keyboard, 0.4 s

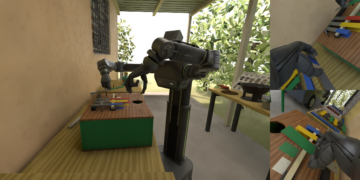R -166 229 873, 21 98 3, 14 0 -99, 15, tips 14 19 90, 14 58 91, 5 36 57, -8 34 51, -18 34 46. L 10 145 542, 0 100 1, 99 0 -15, 41, tips 13 -12 104, 20 -66 105, 6 -65 105, -8 -34 55, -18 -32 50. Base. Camera 1318, 0 25 97, 100 -2 0

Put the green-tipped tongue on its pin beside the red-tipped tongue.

R> a1 f7 w1 x3
